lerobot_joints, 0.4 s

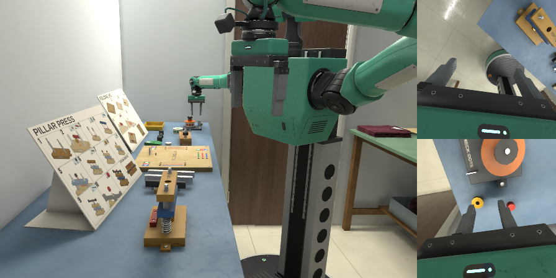R joints 96 126 -97 45 -91 87 -141, -104 -950 87, 0 2 -100, 87 -49 0, 43. L joints 136 58 -119 100 114 -98 37, 538 373 349, 0 0 -100, 0 -100 0, 110. Torso joints 626. Base. Camera 941 837 431, -52 -82 -24, -84 54 2
{"right_j1.pos": 96.0, "right_j2.pos": 126.0, "right_j3.pos": -96.7, "right_j4.pos": 45.3, "right_j5.pos": -90.8, "right_j6.pos": 87.1, "right_j7.pos": -140.9, "right_grip.pos": 39, "left_j1.pos": 135.6, "left_j2.pos": 58.2, "left_j3.pos": -118.6, "left_j4.pos": 99.7, "left_j5.pos": 114.1, "left_j6.pos": -97.5, "left_j7.pos": 37.2, "left_grip.pos": 100, "t1.pos": 626.1, "forward.pos": 0.0, "left.pos": 0.0, "turn_left.pos": 0.0}

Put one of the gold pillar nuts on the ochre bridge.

{"right_j1.pos": 97.3, "right_j2.pos": 126.4, "right_j3.pos": -98.7, "right_j4.pos": 41.9, "right_j5.pos": -90.7, "right_j6.pos": 85.6, "right_j7.pos": -144.6, "right_grip.pos": 39, "left_j1.pos": 135.6, "left_j2.pos": 58.2, "left_j3.pos": -118.7, "left_j4.pos": 99.7, "left_j5.pos": 114.1, "left_j6.pos": -97.5, "left_j7.pos": 37.2, "left_grip.pos": 100, "t1.pos": 626.1, "forward.pos": 0.0, "left.pos": -0.1, "turn_left.pos": 0.0}
